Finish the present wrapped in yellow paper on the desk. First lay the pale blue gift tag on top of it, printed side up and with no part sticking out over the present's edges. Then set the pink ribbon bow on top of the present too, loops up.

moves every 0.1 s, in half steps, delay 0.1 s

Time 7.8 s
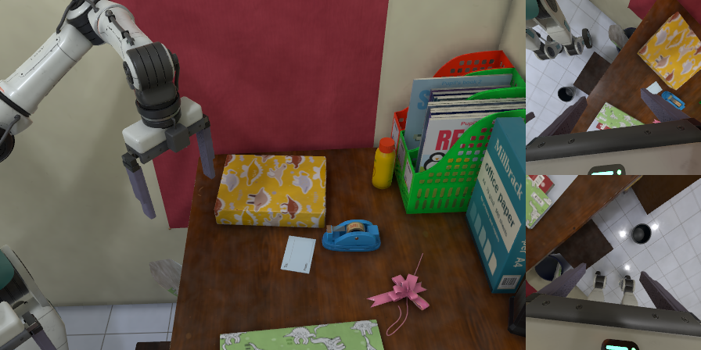C542 R389686335500600500429500430128e324628298 L446660416500600500571500570128e408601480

hold
L502500501
L508500506498500499500
L522500514496502498500
L535502523493502496500e498520517
L546504533491502495500e496528525
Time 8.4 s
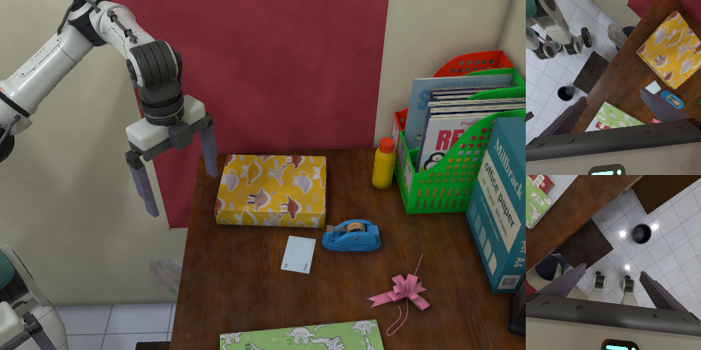C542 R389686335500600500429500430128e324628298 L449660417501600499571501570128e408602481

L557508543489504494500e497538528
L564516551488506494500e500548527
L567528557489508494500e500556527
L568540560489510494500e505562521
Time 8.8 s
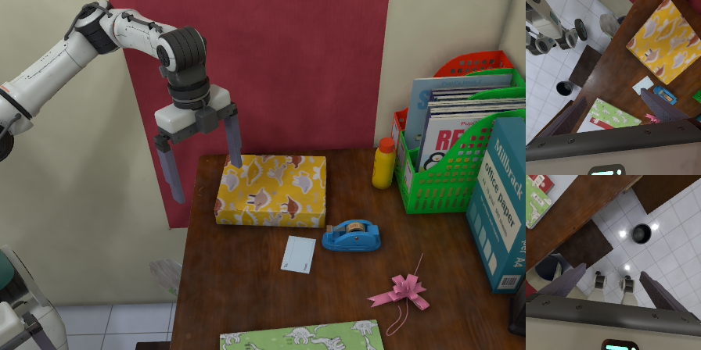C542 R389686335500600500429500430128e324628298 L461662426504599490574504568128e407611487

L567554557491512495500e509568514
L563568553493516496500e513572505
L558580544497522496500e522576493
L552586529499528497500
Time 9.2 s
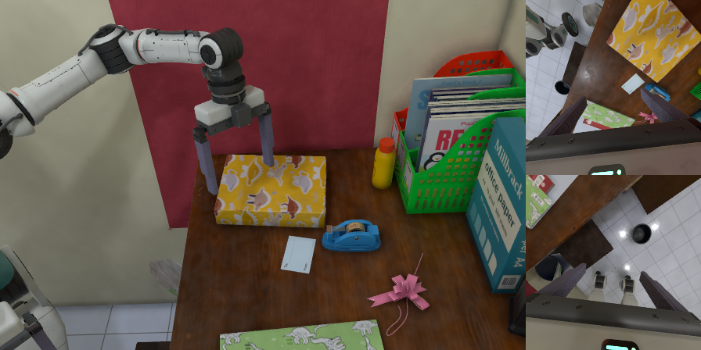C542 R389686335500600500429500430128e324628298 L475673439505598481580507560128e409626490

L545590512501530498500e529570470
L541590499504534497500e532558460
L538582484506538497500e536548449
L533572472509542496500e537540442
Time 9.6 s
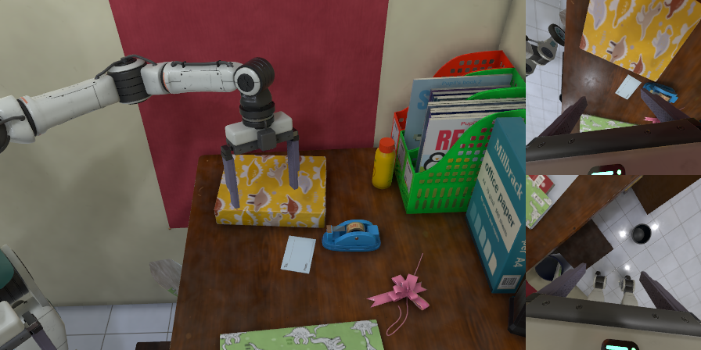C542 R389686335500600500429500430128e324628298 L485693442501598480592507539128e416641483

L529560466511542497500e531528440
L527546465512542495500e532520438
L527530465513540496500e525508439
L525518465513536496500e520502443
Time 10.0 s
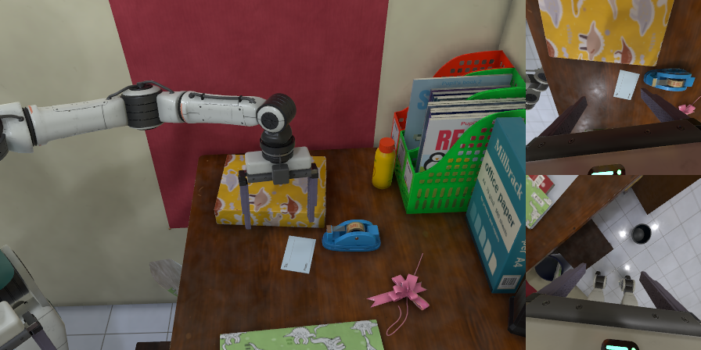C542 R389686335500600500429500430128e324628298 L492706435498599487600504508128e423648469

L522508471512532495500e519498451
L519502476512526495500e511496461
L516496481509522496500e510494467
L512496486506516497500e507494477
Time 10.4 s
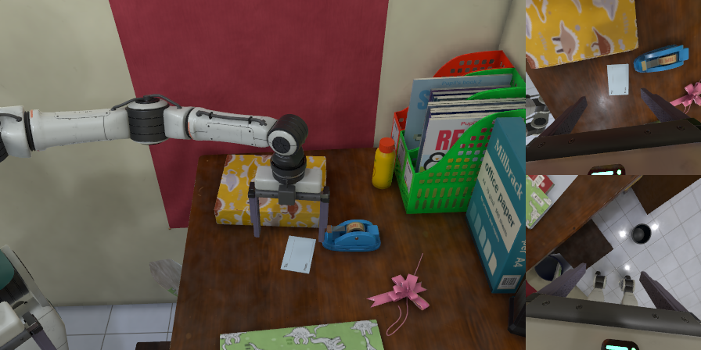C542 R389686335500600500429500430128e324628298 L496709429498600497599501484128e428648458

L508496493504508497500
hold
L500500500
hold
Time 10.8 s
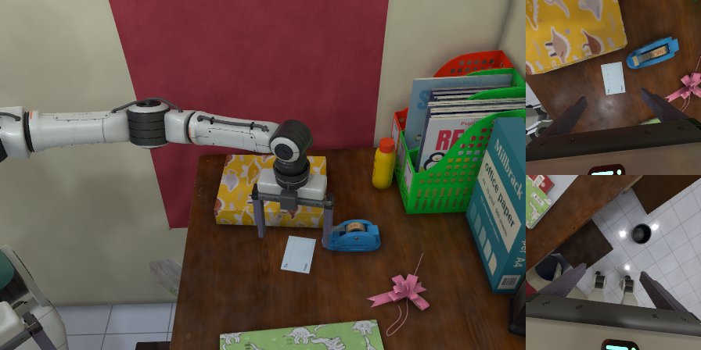C542 R389686335500600500429500430128e324628298 L498708427500600500597500476128e429647454

hold
L502518501500500500460
L502540501500500500460
L503556499500500500460
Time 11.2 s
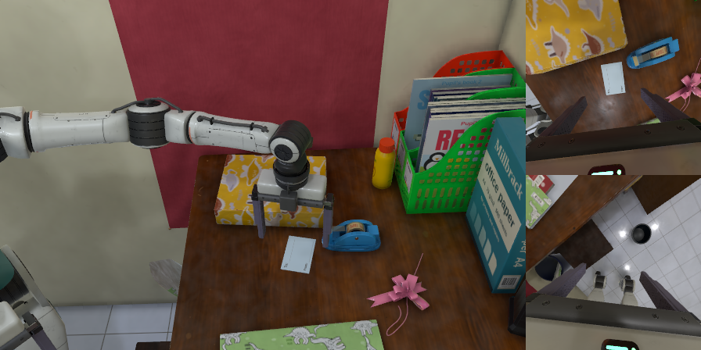C542 R389686335500600500429500430128e324628298 L498709427500600500597500476128e428648454

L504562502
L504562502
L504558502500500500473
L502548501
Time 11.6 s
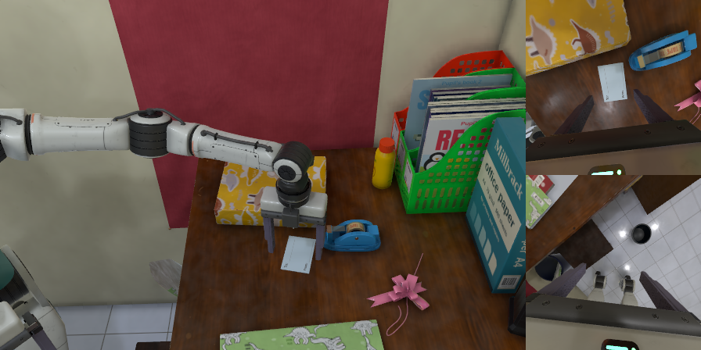C542 R389686335500600500429500430128e324628298 L499722427500600500597500476088e428652452

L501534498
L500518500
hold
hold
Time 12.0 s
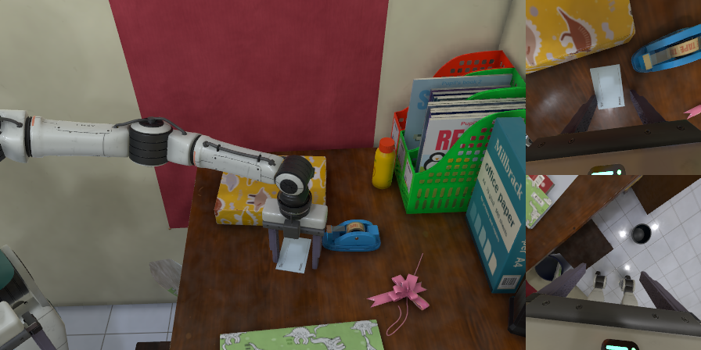C542 R388686335500600500429500430128e324628298 L499729427499600500597500476078e428655449

L500488500
L497470501
L491460500
L485466499
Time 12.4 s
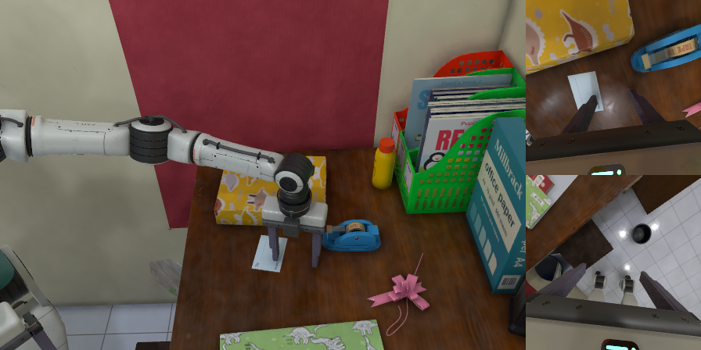C542 R389686335500600500429500430128e324628298 L499727427499600500597501476078e428654451

L489482499
hold
hold
L486500502
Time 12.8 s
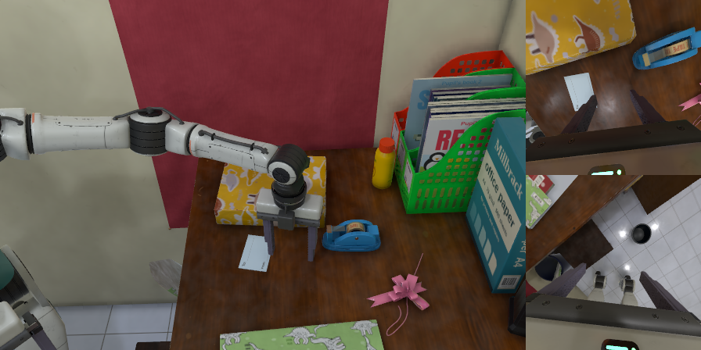C542 R389686335500600500429500430128e324628298 L497722427500600500597500476078e427653455

L467500503
L445500505
L427502505500498500500
L422506507
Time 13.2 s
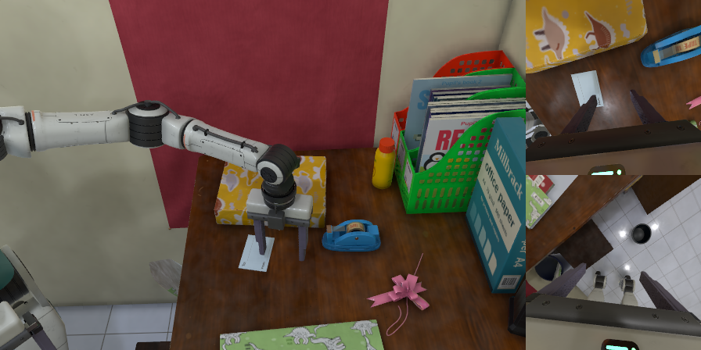C542 R389686335500600500429500430128e324628298 L490722428500600500597500476078e424653464

L427512507499498502500
L451524504499498502500
L475532501
L491532500
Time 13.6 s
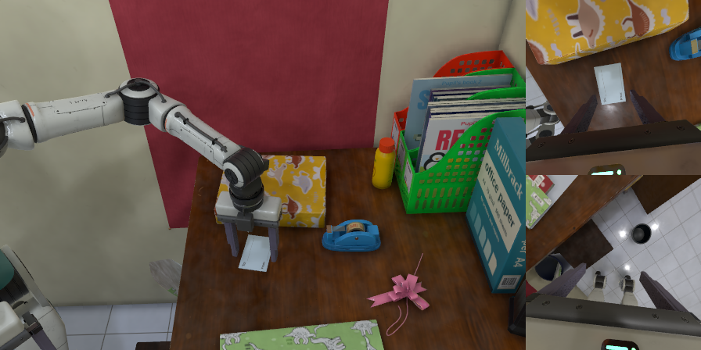C542 R388686335500600500429500430128e324628298 L476725429501600500598499478078e418648477

L499524502
L500514500
hold
hold
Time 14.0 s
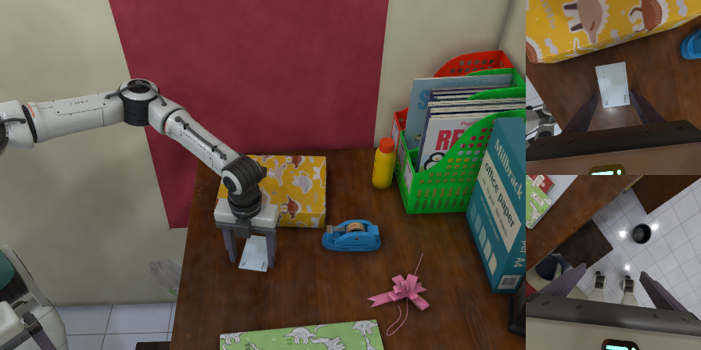C542 R388686335500600500429500430128e324628298 L474730429500600500598500478078e418649477

L501504498500500500483
L501502498
hold
hold
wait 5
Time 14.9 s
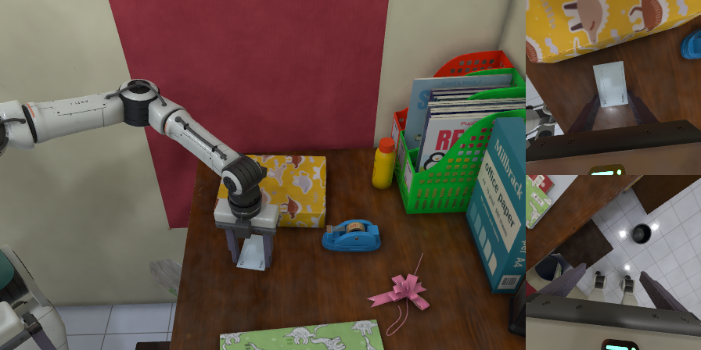C542 R389686335500600500429500430128e324628298 L474730429500600500598500478064e418649477

hold
L500484504
L499462506
L499434511500498500500
L498418517
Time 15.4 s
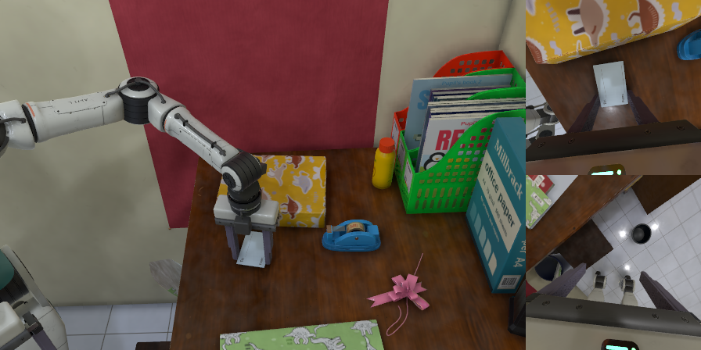C542 R389686335500600500429500430128e324628298 L474726430500600500598500478064e418648478

L498412530500498500500
L496418547500496500500
L495440567499494502500
L493466584499492502500
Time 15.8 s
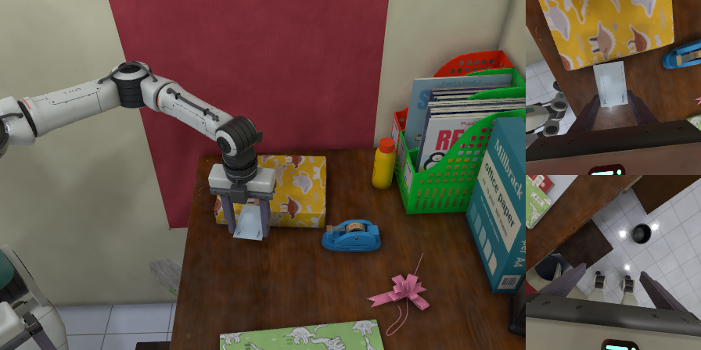C542 R389686335500600500429500430128e324628298 L474708436501600500598499480064e415640484

L492488595500492500500
L491502599502492501500e457456539
L492512595500492500500e465466529
L493520587500492500500
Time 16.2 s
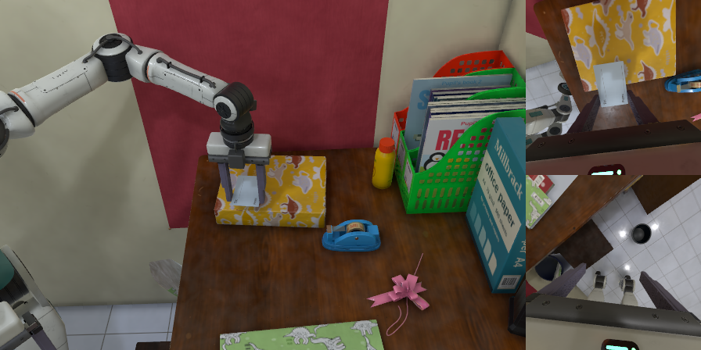C542 R389686335500600500429500430128e324628298 L472704456500600500599500486064e407629493

L495536567502494501500
L497548541
L499548520
L501536507
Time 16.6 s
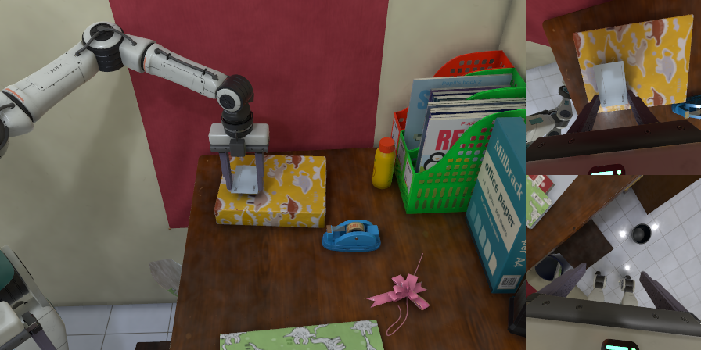C542 R389686335500600500429500430128e324628298 L471711471500600500600500490064e403625496

L499518502
L500506500
hold
hold
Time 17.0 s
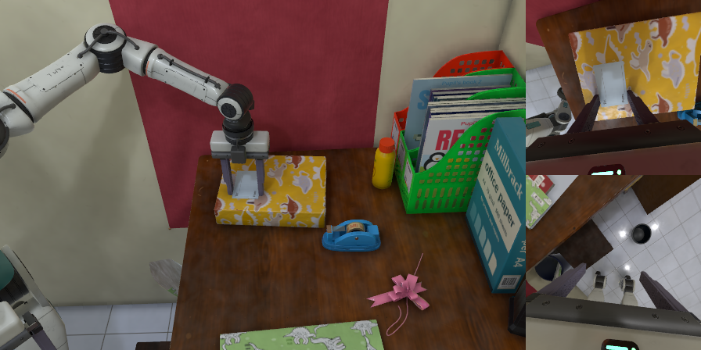C542 R389686335500600500429500430128e324628298 L471716472500600500600500490064e403625495

L500500500500500500513
hold
hold
hold
hold
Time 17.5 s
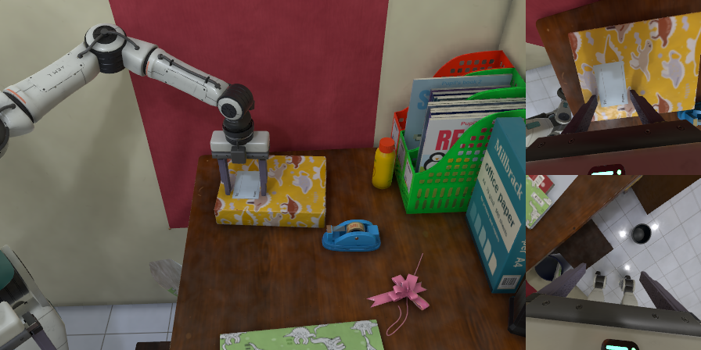C542 R389686335500600500429500430128e324628298 L471716472500600500600500490077e403626495

hold
L504486497505504496473
L508470493508510493500
L516458486513518489500
L526454480517522484500
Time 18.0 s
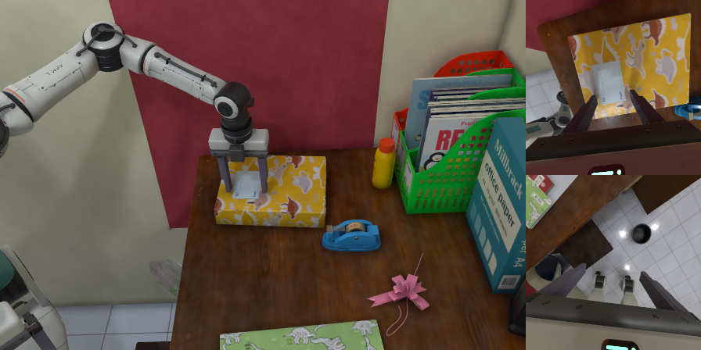C542 R389686335500600500429500430128e324628298 L472712471504600504599497485077e403625496

L536462469518524482500
L543474459518526482500
L553486451520526483500
L558494444521526482500
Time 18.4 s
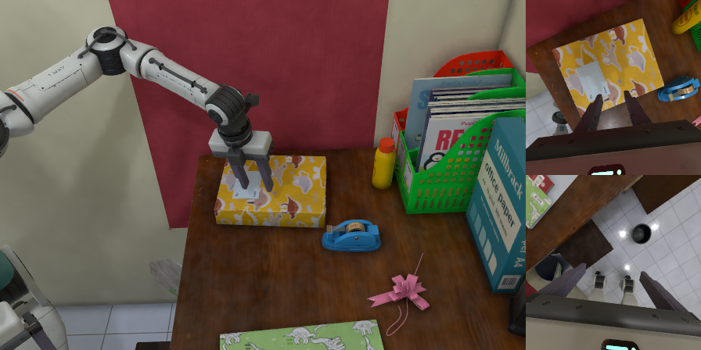C542 R389686335500600500429500430128e324628298 L480704463519597516593488465050e405626494

L561500439519526481500
L562500437519528481500
L562500437519526481500
L560500436519526481500
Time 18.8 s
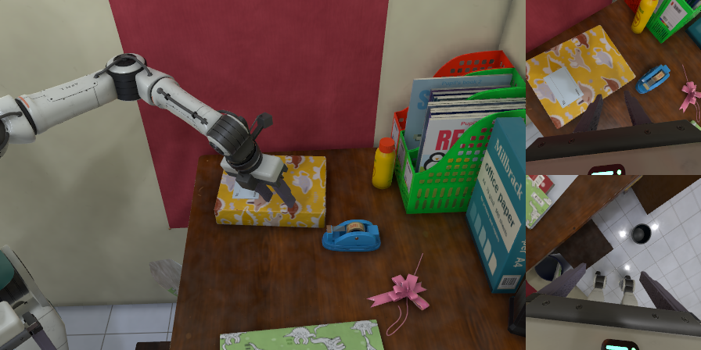C542 R389686335500600500429500430128e324628298 L494704450536590524582482445050e414638486

L563500436519526481500
L562500437521526482500
L561500435521526482500e523530447
L561498435519528481500e520524448
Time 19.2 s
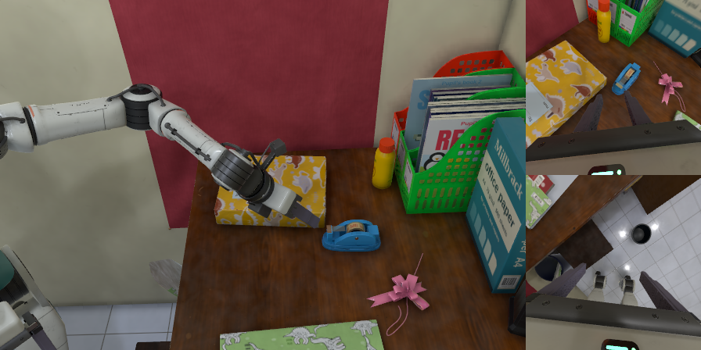C542 R389686335500600500429500430128e324628298 L507704436552580529567482428050e421650474

L561496435519528481500
L561500435519528481500
L561502435519526481500
L559502434519526481500
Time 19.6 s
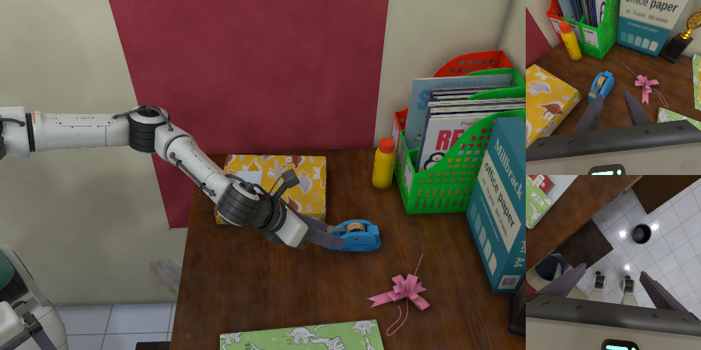C542 R389686335500600500429500430128e324628298 L521703421568568527548486414050e425655461

L559512434519528481500
L558524436519528481500
L554542440519526481500
L546554445515524483500
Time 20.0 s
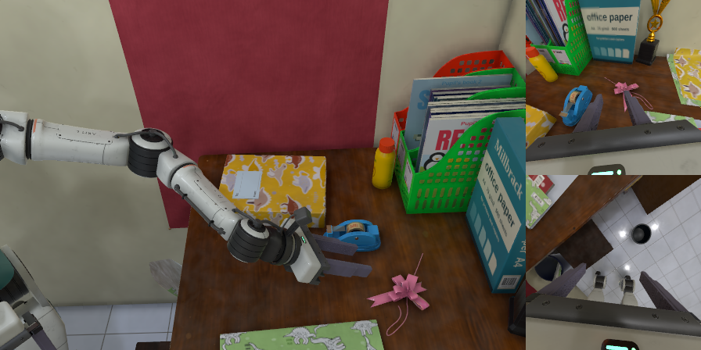C542 R389686335500600500429500430128e324628298 L533707407582554521529494404050e427660448

L533552463511518488500
L519540481506510492500
L508522493
L501508498500502500500
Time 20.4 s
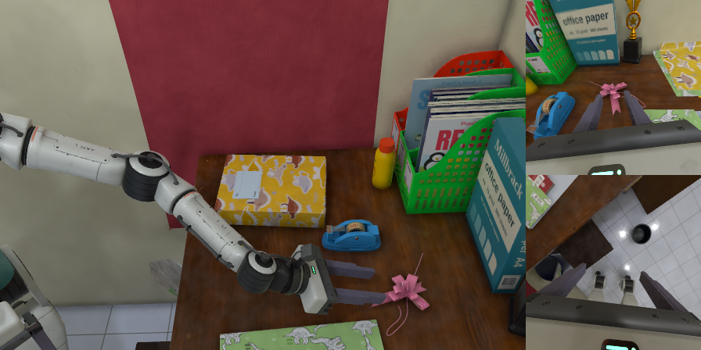C542 R389686335500600500429500430128e324628298 L539716399588545516518500402050e425666436

hold
hold
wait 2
L502500501
hold
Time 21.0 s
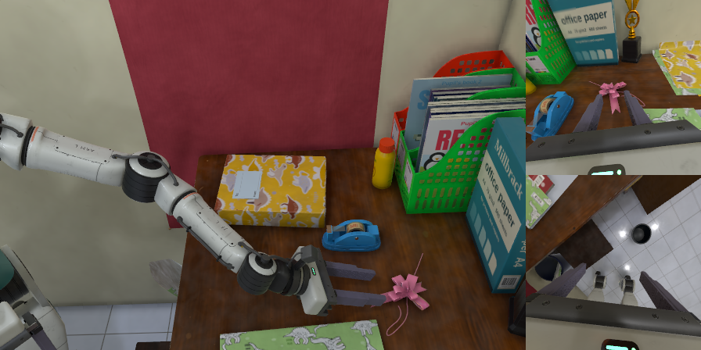C542 R389686335500600500429500430128e324628298 L539717399588546516517500402050e425666436

hold
L500500500
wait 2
L507512504500500500485
L512524506
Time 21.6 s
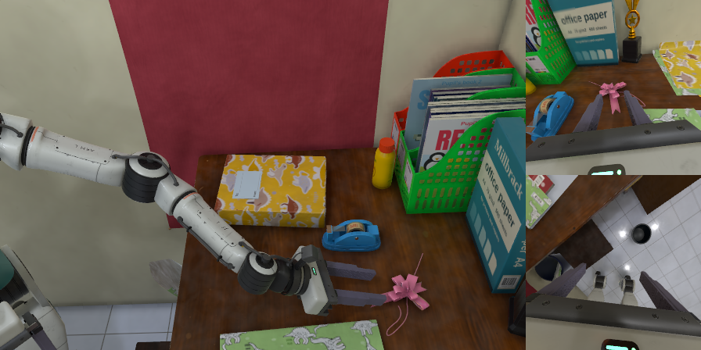C542 R389686335500600500429500430128e324628298 L540717400588546515517500402050e425666436

L514534507500502500500
L514538507
L509534505
L503524499
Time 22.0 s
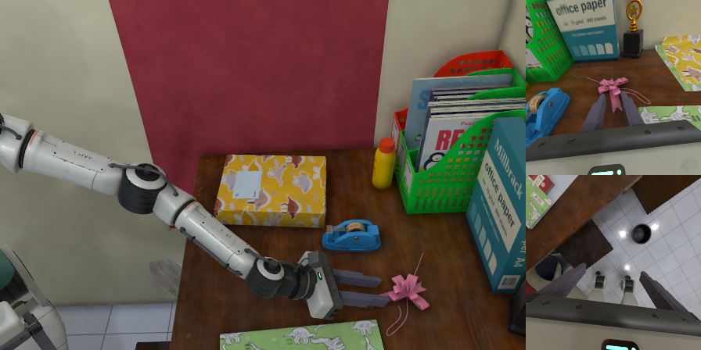C542 R389686335500600500429500430128e324628298 L543725401588546515517500401035e424668430

L500512500
hold
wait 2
L500500500500500500497
hold
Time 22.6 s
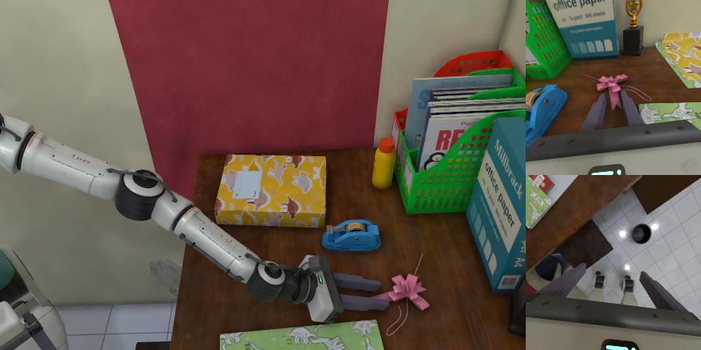C542 R389686335500600500429500430128e324628298 L543727401588546515517500401035e423669427

hold
L500500500500500500497
hold
L500500500500500500497
